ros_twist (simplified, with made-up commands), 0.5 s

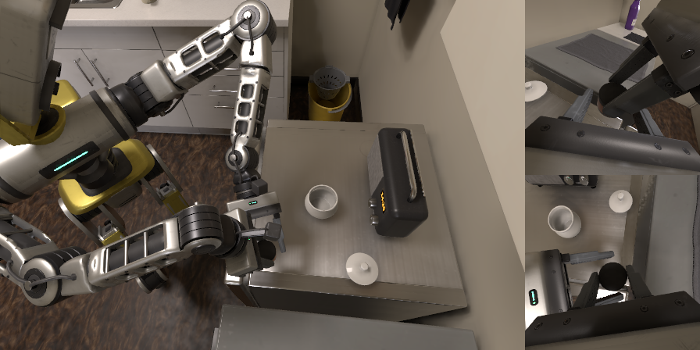R 500 209 153, 18 38 -91, 90 -44 0, 48. L 496 211 132, 82 -39 -42, -43 -90 0, 68. Camera 653 125 748, -43 28 -86, 63 77 -6

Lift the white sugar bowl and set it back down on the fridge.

right_twist: {linear: {x: 0.000, y: 0.000, z: 0.000}, angular: {x: 0.00, y: 0.00, z: 0.00}}
right_gripper: {position: 0.038}
left_twist: {linear: {x: -0.068, y: 0.065, z: -0.027}, angular: {x: 0.02, y: -0.01, z: 0.02}}
left_gripper: {position: 0.110}
